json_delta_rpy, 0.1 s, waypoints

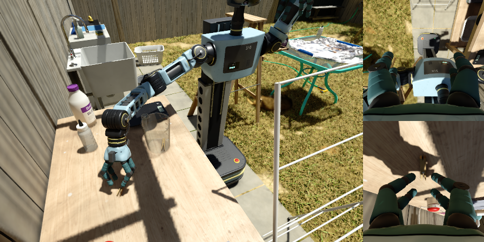R 472 -734 929, 38 -21 -90, 48 88 0, 29, tips 18 -22 131, 19 23 131, -19 23 131, -19 -22 131. L 279 100 1346, 0 0 -100, 0 -100 0, 112, tips 19 66 131, 19 -66 131, -19 -66 131, -19 66 131. Camera 935 -671 1513, -73 29 -62, 38 92 -3

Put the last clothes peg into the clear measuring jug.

{"right": {"position": {"x": 1.0, "y": -1.6, "z": -2.6}, "rotation": {"roll": -0.2, "pitch": 0.0, "yaw": -1.1}, "thumb": {"thumb_x": 0.0, "thumb_y": -0.1, "thumb_z": 0.0}, "index": {"index_x": 0.0, "index_y": 0.1, "index_z": -0.1}, "middle": {"middle_x": 0.0, "middle_y": -0.2, "middle_z": -0.1}, "ring": {"ring_x": 0.0, "ring_y": -0.1, "ring_z": -0.1}}, "left": {"position": {"x": -0.3, "y": 0.1, "z": 0.0}, "rotation": {"roll": -0.1, "pitch": 0.0, "yaw": 0.0}}}
